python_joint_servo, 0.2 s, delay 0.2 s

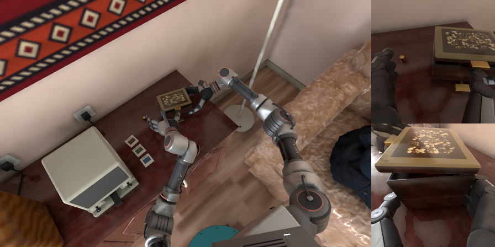R joints 63 39 -54 54 130 -70 10, 741 -273 776, 23 91 -36, 97 -24 0, 105, tips 0 -63 145, 23 60 147, 0 60 147, -23 60 147. L joints 40 -14 -51 83 -17 -72 133, 707 -119 829, 85 -21 -49, -24 -97 0, 126, tips 0 75 145, 23 -74 147, 0 -74 147, -23 -74 147. Torso joints 522. Camera 188 72 1748, 41 -25 -88, -56 -83 -3
right.servo_j([1.107, 0.686, -0.941, 0.949, 2.262, -1.228, 0.181])
right.gripper.move(0.105)
right.move_thumb(0.000, -0.063, 0.145)
right.move_index(0.023, 0.060, 0.147)
right.move_middle(0.000, 0.060, 0.147)
right.move_ring(-0.023, 0.060, 0.147)
left.servo_j([0.695, -0.240, -0.882, 1.452, -0.288, -1.253, 2.313])
left.gripper.move(0.126)
left.move_thumb(0.000, 0.075, 0.145)
left.move_index(0.023, -0.074, 0.147)
left.move_middle(0.000, -0.074, 0.147)
left.move_ring(-0.023, -0.074, 0.147)
torso.move(0.522)

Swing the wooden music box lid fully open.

right.servo_j([1.108, 0.686, -0.941, 0.947, 2.263, -1.233, 0.181])
right.gripper.move(0.091)
right.move_thumb(0.000, -0.049, 0.147)
right.move_index(0.023, 0.052, 0.148)
right.move_middle(0.000, 0.052, 0.148)
right.move_ring(-0.023, 0.052, 0.148)
left.servo_j([0.821, -0.228, -0.914, 1.405, -0.235, -1.243, 2.364])
